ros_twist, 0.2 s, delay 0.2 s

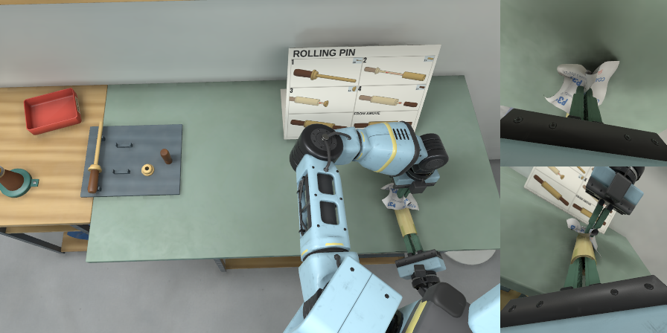R 382 151 40, 71 68 -19, 61 -45 65, 7. L 463 225 54, -14 -14 -98, 69 -73 1, 3. Base. Camera -76 362 1097, 29 23 -93, 63 -78 0

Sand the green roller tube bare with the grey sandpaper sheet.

right_twist: {linear: {x: 0.004, y: -0.001, z: -0.001}, angular: {x: 0.05, y: 0.04, z: -0.02}}
right_gripper: {position: 0.022}
left_twist: {linear: {x: -0.109, y: -0.104, z: 0.031}, angular: {x: 0.00, y: 0.00, z: 0.00}}
left_gripper: {position: 0.006}
cmd_vel: {linear: {x: 0.000, y: 0.000}, angular: {z: 0.00}}
